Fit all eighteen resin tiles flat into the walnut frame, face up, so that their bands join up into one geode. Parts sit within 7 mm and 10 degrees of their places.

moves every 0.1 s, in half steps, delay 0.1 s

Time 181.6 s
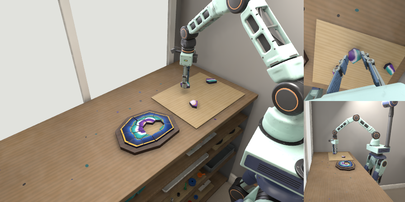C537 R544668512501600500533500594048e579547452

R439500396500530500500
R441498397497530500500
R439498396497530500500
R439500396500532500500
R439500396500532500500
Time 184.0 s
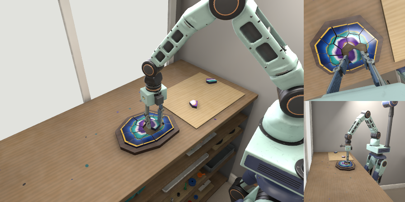C537 R502672437500600499585500553048e553537409

R497508500
R499510499
R500510500
R500510500
R500510500
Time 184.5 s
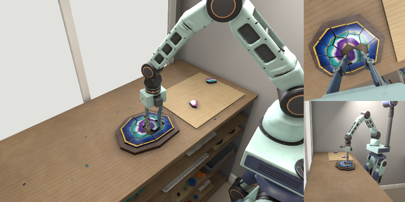C537 R501675437500600499586500550048e551538409

R503508500
R506502500
R509500503
R507500507
R507500510
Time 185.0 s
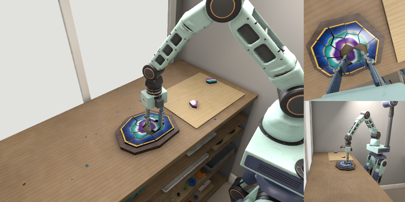C537 R502676438500600499586500550048e551539410

R507500510
R509500508
R509500508
R507500510
R507500510
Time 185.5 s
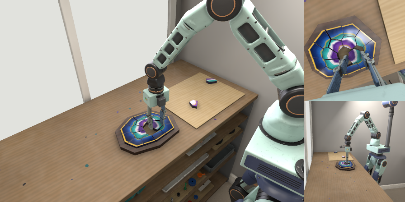C537 R504676440500600499586500551048e552538411

R507500510
R507500510
R507500510
R496500496
hold
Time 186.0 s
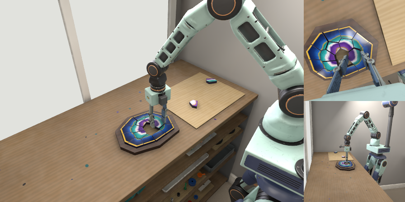C537 R506676443500600499586500550048e553538413

hold
hold
hold
hold
hold
R500496500
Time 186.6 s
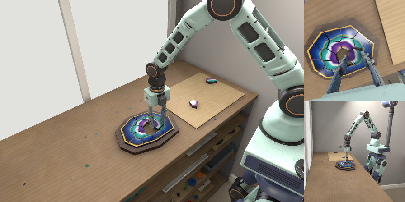C537 R505676442500600499586500550048e552538412

R501496501
R504496504
R506498508
R506500508
R506502506
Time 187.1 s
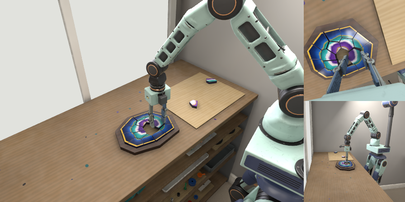C537 R506675442500600499586500550048e553538413

R503502503
R501502501
hold
R501502501
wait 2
R501500501500500500517
hold
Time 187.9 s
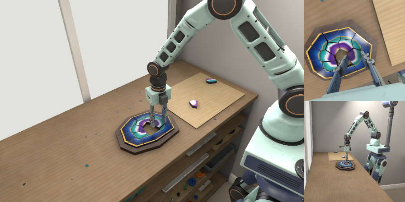C537 R506676443500600499586500551048e553538413

hold
hold
hold
hold
hold
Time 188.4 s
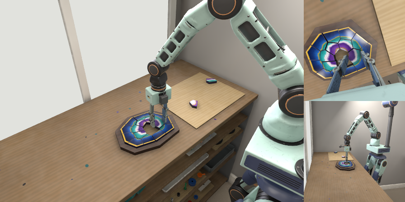C537 R507676443500600499586501551054e553538413

R499500499
R500494500
R504476504
R518464519
R542466548
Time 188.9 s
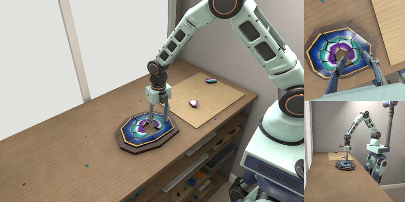C537 R507674444500600499586500551065e554537413

R564478575500498500500
R577490590500496500500
R580498593500496500500
R582500594499496499500
R582500594499494499500
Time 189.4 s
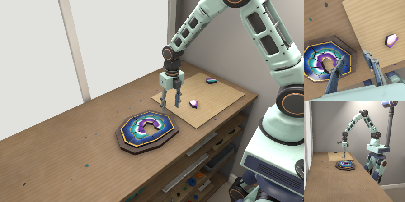C537 R524669463499600499585501552065e565533422

R582500594501494499500
R582500594501496499500
R580500595500496500500
R580500595500494500500
R582502594
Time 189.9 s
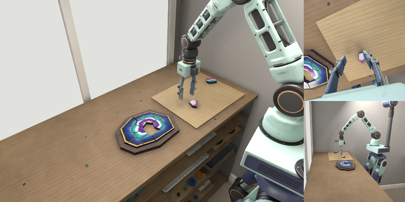C537 R546668489500600499583501556065e575535437

R582500594503496500500
R582500594503494500500
R580500595
R580502595500496500500
R580502595500496500500
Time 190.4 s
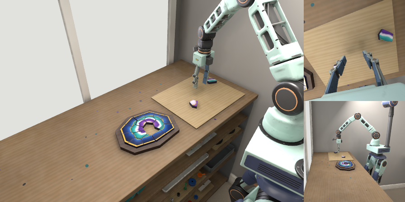C537 R568668515500600499580500560065e586542451

R580504593501496499500
R572510582
R553520561503498500500
R532526539
R513520518
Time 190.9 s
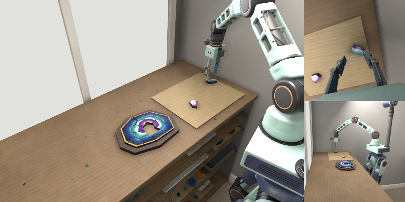C537 R588671537500600499578501563065e596555464

R503512506
hold
R499502499500500500500
R500500500
hold
hold
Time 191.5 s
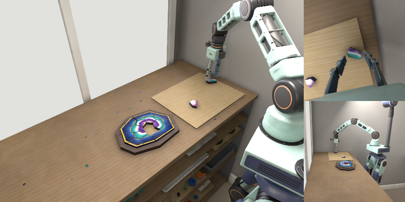C537 R589674540500600499578500563065e597558466

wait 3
R499508501
R499514501
R499518501
R500516503
R500514500
